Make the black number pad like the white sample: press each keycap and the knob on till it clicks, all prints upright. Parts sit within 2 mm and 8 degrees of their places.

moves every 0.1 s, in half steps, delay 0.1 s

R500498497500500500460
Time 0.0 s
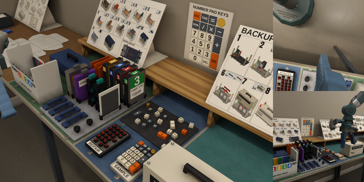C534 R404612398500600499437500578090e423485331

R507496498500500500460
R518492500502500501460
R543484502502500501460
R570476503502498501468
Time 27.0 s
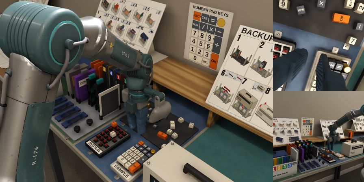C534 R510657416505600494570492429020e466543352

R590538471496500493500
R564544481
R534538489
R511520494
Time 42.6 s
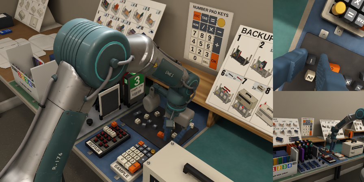C534 R529666419490599507421488560021e482551356

R498498497500500500500
hold
R499508498
R497518500
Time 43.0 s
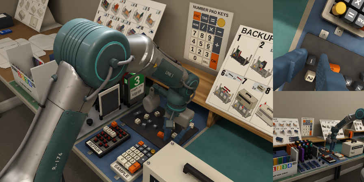C534 R529667419490599507421488561021e482551356

R497526500
R499522498
R500512497
R502502496502500499487
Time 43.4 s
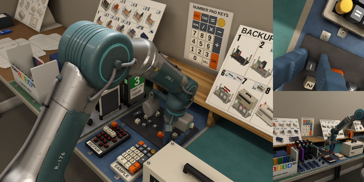C534 R529671419490599507421488560021e483553357

hold
hold
hold
R499494498
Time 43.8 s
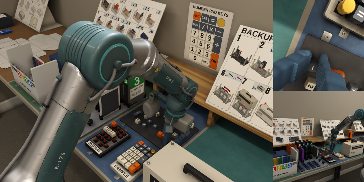C534 R529671419490599508421488560014e483553357

R499468498
R497442500500498500500
R487436500500488500500
R470452500501474502500
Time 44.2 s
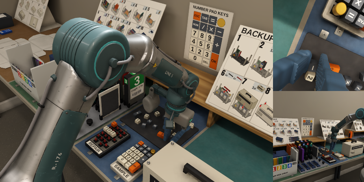C534 R528663419490599508419488558014e480550354

R442474502500448503500
R417490503499426503500
R404498505499412503500
R398498503499408504500
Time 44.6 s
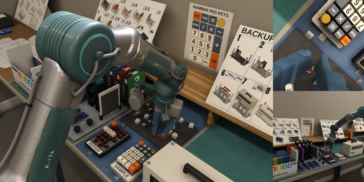C534 R513660420487599502402487515014e473547354

R399496503499406504500
R400498504500408504500
R408502503499414504500
R418506502499424504500
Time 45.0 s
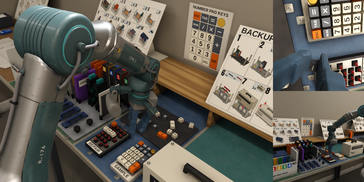C534 R493660421487599492413485452014e465545356

R443508500498446503500
R468510499499470502500
R489506498500488503500
hold
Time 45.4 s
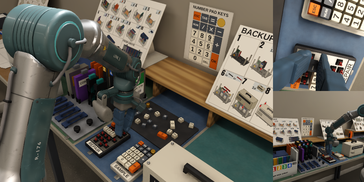C534 R485662421488598488430483431014e461545358

hold
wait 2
R503500497
R506502497
R506508497
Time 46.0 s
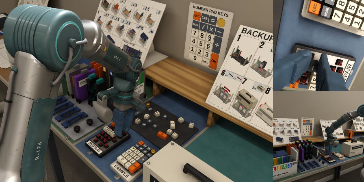C534 R485663421487598488430483431014e462545358

R503514497
R500512497
R500508497500500500510
R500502497500500500504
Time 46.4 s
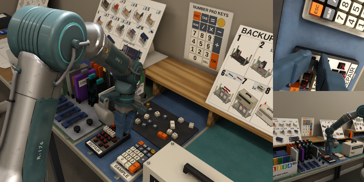C534 R486665421487598488430482431014e463546359

hold
hold
hold
hold
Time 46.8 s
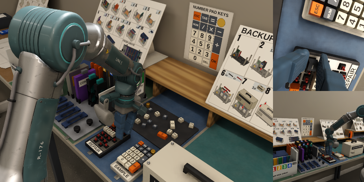C534 R486666421487598488430482431018e463546360

hold
R500484497508500491500
R500474500517500483500
R507476507518500481500
R513490515513500487500
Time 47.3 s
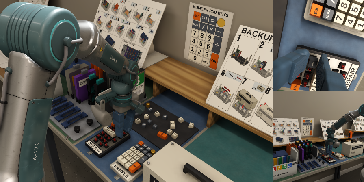C534 R487662421496600496429495430018e459542354

R510502513506500494500
R504508504
R500516497
R500522497
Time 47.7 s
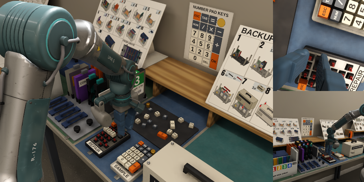C534 R488663424498600499428498430018e459543355

R499522496
R499522496499500499500
hold
hold
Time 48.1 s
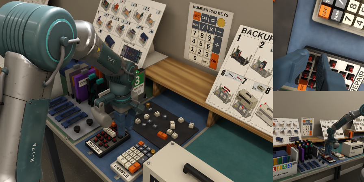C534 R488664424499600500428499430018e459543355

R499502496
R500486497499502499503
R513476501500508500500
R530472510499516501500
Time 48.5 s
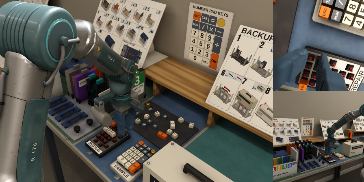C534 R489662424499600499427498432021e459542354

R557482521497530503500
R583492533496542505500
R597498538498550506500
R602498541498554506500
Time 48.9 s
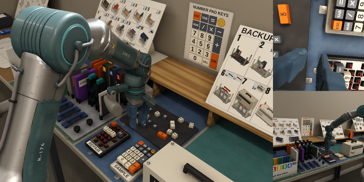C534 R504660430495600497412494454021e468548361

R603498541499554506500
R602500542500554504500
R595510539501550504500
R583520535501544504500
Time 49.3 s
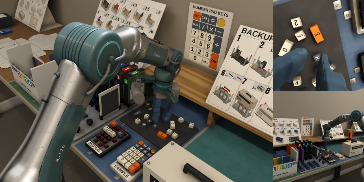C534 R525660439489599499401489490021e481560369

R558528524500530502500
R532526513500518500500
R510514504
R504502498
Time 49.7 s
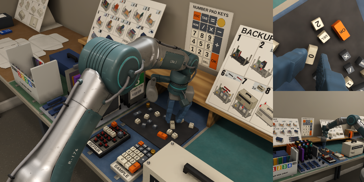C534 R533666443488599500401488506021e488567373

hold
R500498498502500500500
hold
hold
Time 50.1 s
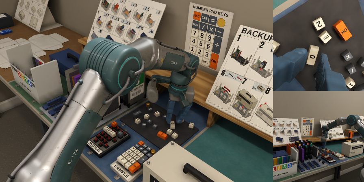C534 R533666443488599501401488506021e488567372

R500508496
R498518496
R500524498
R500522498
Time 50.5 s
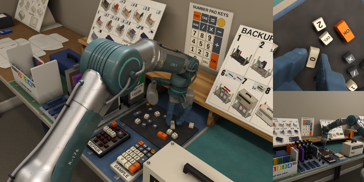C534 R533669443488599501401488506021e488568373

R502514498
R502504498500500500487
hold
hold
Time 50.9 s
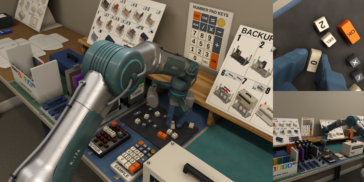C534 R534671443488599501401488506015e489569374

hold
R500492496
R500466496
R498440496500502500500
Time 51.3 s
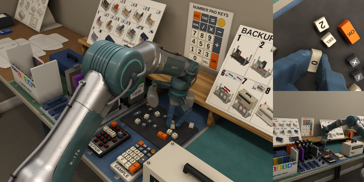C534 R534669443488599501401488506014e488568373

R484436495500514500500
R467452490500530500500
R438474480500556502500
R414488471502580502500
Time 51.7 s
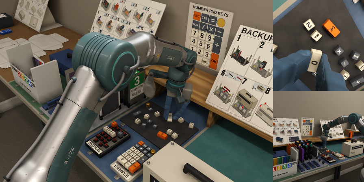C534 R527660441488599503404488527014e483560368

R398494468503596503500
R394496465503602503500
R396496465502604503500
R395496464503602503500
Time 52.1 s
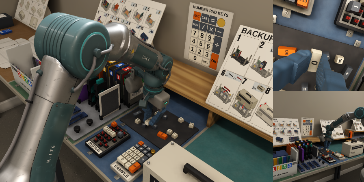C534 R506660434493599512445486582014e469547358

R395496466503602502500
R398496464504600502500
R403496467503596503500
R408496467502592502500
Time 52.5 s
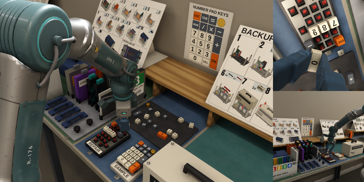C534 R485660428503599516511484598014e455539348

R410500468502588502500
R412506468502586501500
R429510473503570501500
R455512482501544502500
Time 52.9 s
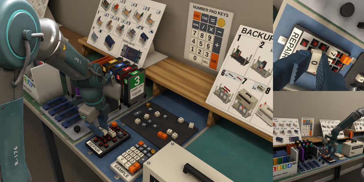C534 R468661422512598514563482575014e447536343

R481508490500522503500
hold
R500498497
hold
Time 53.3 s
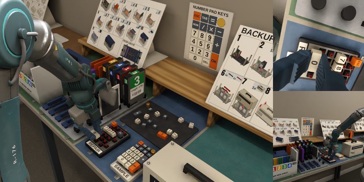C534 R466662421512599512570483569014e446536343

hold
R500500497
R499504496499500501500
R500508494
R501512496
R500512497
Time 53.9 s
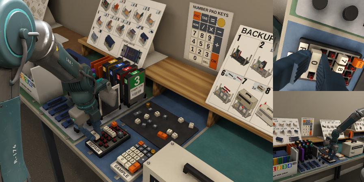C534 R466664420512599511570484569014e446537345

R499508499500500500510
R499502499500500500504
hold
hold
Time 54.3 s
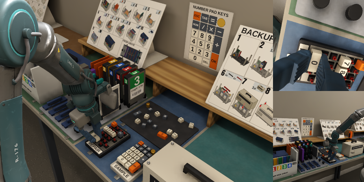C534 R466666420512599511570484569019e446537346

hold
hold
hold
R501486496493500507500
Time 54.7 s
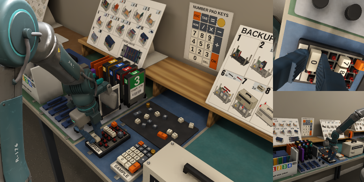C534 R466666421512599511570484569018e446537346

R500476494486500514500
R491480489484500516500
R483492483489500511500
R484502484494500506500
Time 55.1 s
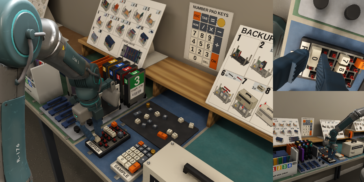C534 R465663419503600503571496570018e448538347

R494508492
R500516497
R501522499
R501524499
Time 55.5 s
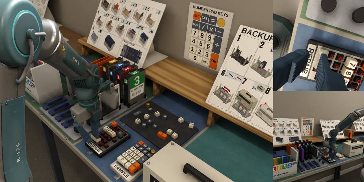C534 R464664418502600502571498570018e448538348

R501524499
hold
hold
R501504499
R504486499499500501503
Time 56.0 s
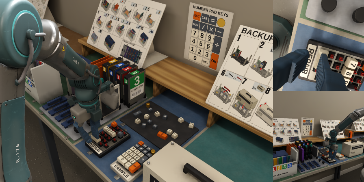C534 R463664418502600502571498570018e448538347

R518474504500500500500
R538470513501498499500
R572480527503496497500
R602492540504494496500
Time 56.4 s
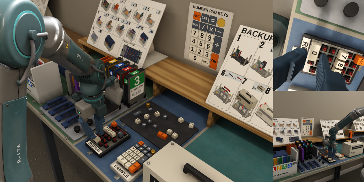C534 R471660421502600502570497571021e450538348

R621498547506494494500
R629498548506492494500
R631496550504492493500
R629498551506492492500
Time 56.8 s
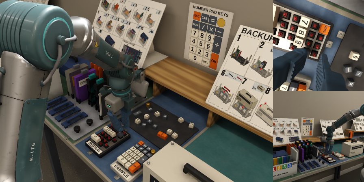C534 R497660432504600505566493575021e461544356

R620510546508494493500
R607522540506494495500
R576530528
R541528516502498496500
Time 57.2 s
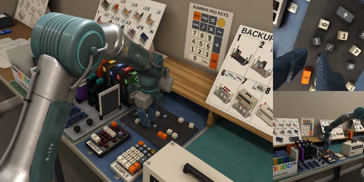C534 R518664440506599508563490577021e472552364

R515514506
R503504500
hold
hold
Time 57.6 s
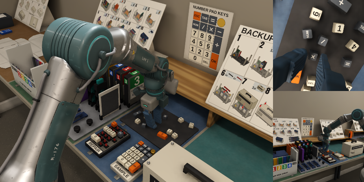C534 R520666441508599509563488577021e473554366

R499508498
R497518500503498500500
R499524498
R499522496
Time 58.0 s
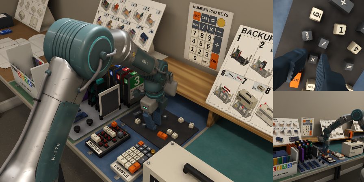C534 R520670441508599510562488578021e474555367

R499514496
R496504495
hold
hold
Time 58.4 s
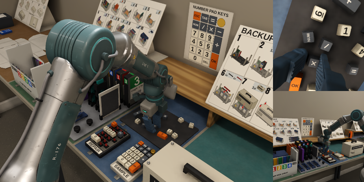C534 R520672441508599510562487578021e474555367

hold
R500498497500500500487
hold
hold
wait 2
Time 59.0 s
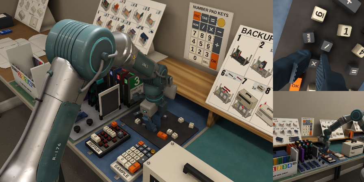C534 R520672441508599510562488578015e474555367

hold
R499480498
R499452498
R492436496
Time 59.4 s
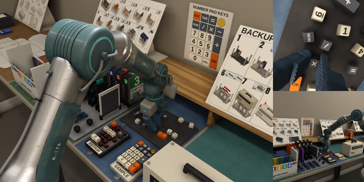C534 R520668441508599510562488578015e473554366

R480442490502502499500
R455464482502506499500
R428482473502508499500
R407494468503508497500
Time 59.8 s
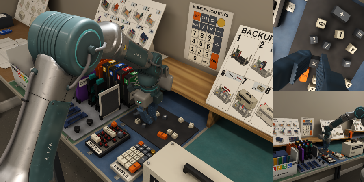C534 R511660438509599511564486575015e467547360

R397496464503510497500
R396498463503510497500
R404504465501508499500
R426508474501506501500
